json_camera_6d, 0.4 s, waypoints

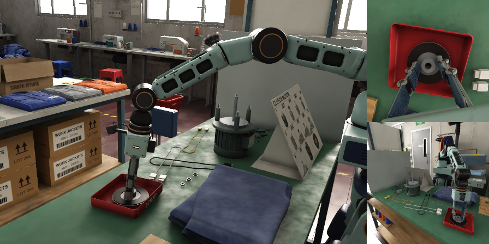R -157 195 952, -19 94 29, -4 -30 95, 43. Base. Camera 520, 5 -95 -31
{"arm": {"position": [-0.157, 0.195, 0.952], "rotation": [-0.981, -0.169, -0.090, -0.035, -0.304, 0.952], "gripper": 0.043}, "base": [0.000, 0.000, 0.000]}

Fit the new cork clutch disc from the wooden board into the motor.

{"arm": {"position": [-0.155, 0.160, 0.930], "rotation": [-0.982, -0.167, -0.090, -0.036, -0.304, 0.952], "gripper": 0.047}, "base": [0.000, 0.000, 0.001]}
